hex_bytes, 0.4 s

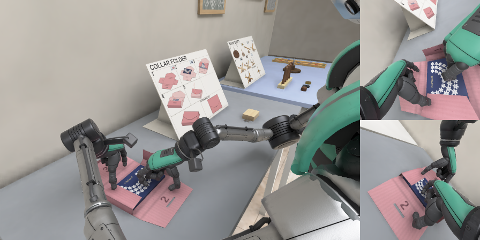R -60 460 473, -12 99 1, -99 -12 10, 38, tips 15 10 113, 15 83 114, 6 44 74, -10 41 66, -22 39 60. L -178 440 510, 6 100 0, -7 0 -100, 59, tips 15 4 124, 15 -96 125, 7 -44 74, -10 -40 66, -22 -39 60. Base. Camera 1289, 0 46 89, 100 -1 0

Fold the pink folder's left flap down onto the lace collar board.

77280068872C8528C79928018157FF80080080080080080080080080080080080080480582080080080068B800800800800800800800800800800800800800800800800800800
